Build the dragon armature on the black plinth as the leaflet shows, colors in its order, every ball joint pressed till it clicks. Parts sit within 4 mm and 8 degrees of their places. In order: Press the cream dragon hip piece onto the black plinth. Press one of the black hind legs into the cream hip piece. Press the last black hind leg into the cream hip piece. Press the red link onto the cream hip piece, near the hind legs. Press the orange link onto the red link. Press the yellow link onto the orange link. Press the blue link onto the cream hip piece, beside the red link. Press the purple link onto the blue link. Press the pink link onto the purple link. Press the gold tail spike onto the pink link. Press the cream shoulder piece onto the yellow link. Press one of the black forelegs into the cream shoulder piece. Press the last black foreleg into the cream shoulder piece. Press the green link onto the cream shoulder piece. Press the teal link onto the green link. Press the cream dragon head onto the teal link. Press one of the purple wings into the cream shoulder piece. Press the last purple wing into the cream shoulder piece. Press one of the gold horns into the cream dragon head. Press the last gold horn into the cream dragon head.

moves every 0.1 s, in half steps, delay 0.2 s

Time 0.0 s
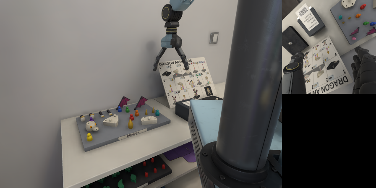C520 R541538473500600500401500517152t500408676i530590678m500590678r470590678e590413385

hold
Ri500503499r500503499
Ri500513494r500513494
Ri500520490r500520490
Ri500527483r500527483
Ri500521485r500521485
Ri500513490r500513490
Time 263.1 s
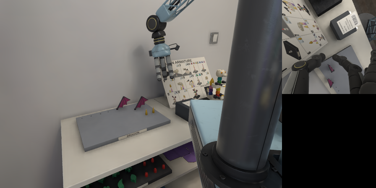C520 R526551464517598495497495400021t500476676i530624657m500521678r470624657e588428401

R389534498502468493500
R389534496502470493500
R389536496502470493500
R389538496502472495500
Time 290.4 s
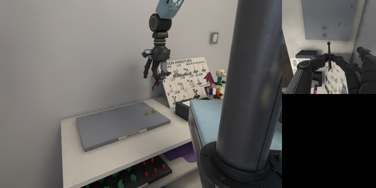C520 R527548454498600506453494588000t500489675i530595676m500510677r470594676e571405372

R604452502
R606454508
R608458512499500498500
R607462516501502497500
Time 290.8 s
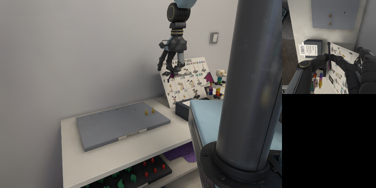C520 R548539454497600506453493588000t500489675i530595676m500510677r470594676e580400363

R608466518
R607468522
R608472526
R608476531
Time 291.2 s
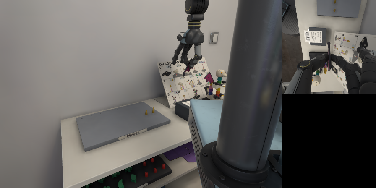C520 R570531459498600507454493588000t500489675i530595676m500510677r470594676e587398359

R607480535501500497500
R607486539
R604494543
R603504547
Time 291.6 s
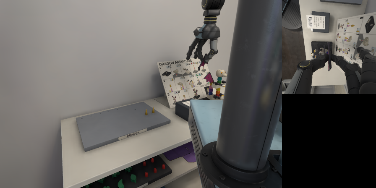C520 R591527466498600508453493588000t500489675i530595676m500510677r470594676e594399361

R600514552502500499500
R595530554
R583548552
R564568544
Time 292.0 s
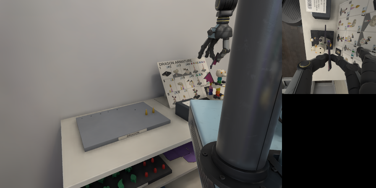C520 R611530476498600508453492588000t500489675i530595676m500510677r470594676e602405370

R543576532
R523566517
R509550508
R503526501
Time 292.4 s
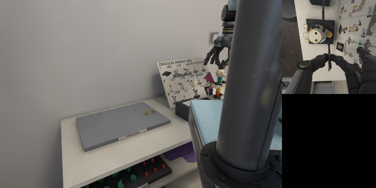C520 R621543484498600508453492588000t500489675i530595676m500510677r470594676e608413381

hold
R499500498
R499500498502500499500
hold
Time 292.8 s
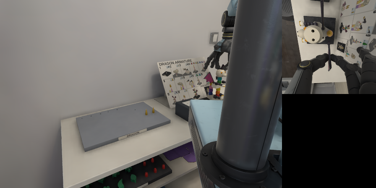C520 R621547484499600508453492588000t500489675i530595676m500510677r470594676e609414383

hold
hold
hold
hold
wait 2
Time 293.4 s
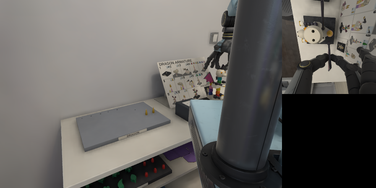C520 R621547484499600509453491588000t500489675i530595676m500510677r470594676e609414382

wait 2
R498500488
R498500475
R496498465
R497500467
R499508479
R499516492
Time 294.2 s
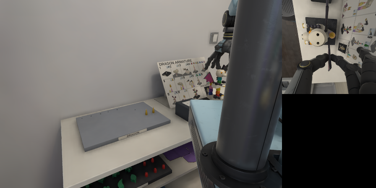C520 R621547479499600509453491588000t500489675i530595676m500510677r470594676e608411379

R500518500
R500514500
R500508500
R501508497
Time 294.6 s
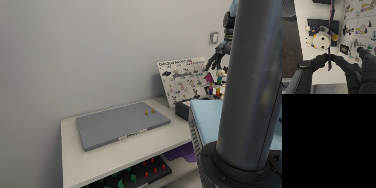C520 R621550477499600509453491588000t500489675i530595676m500510677r470594676e608412379

hold
R500502500
hold
hold
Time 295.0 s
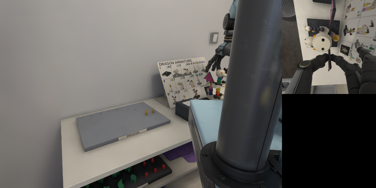C520 R621551477499600509453491588000t500489675i530595676m500510677r470594676e609412380

hold
R499506498
R499512498
R499512498
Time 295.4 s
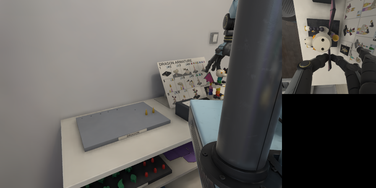C520 R621551477499600509453491588000t500489675i530595676m500510677r470594676e608412380

R500506500t500513494m500479489
Rt500504498m500492497
Rt500499500m500500501
Rm500501500
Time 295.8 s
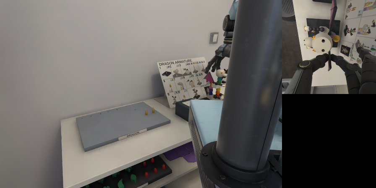C520 R621553477499600509453491588000t500489675i530595676m500511677r470594676e609412381

Rt500499500
Rm500500499
Rt500497500i500502499m500502500r500502499
Rt500492500i500511494m500507500r500511495
Rt500489500i500519489m500509500r500516491
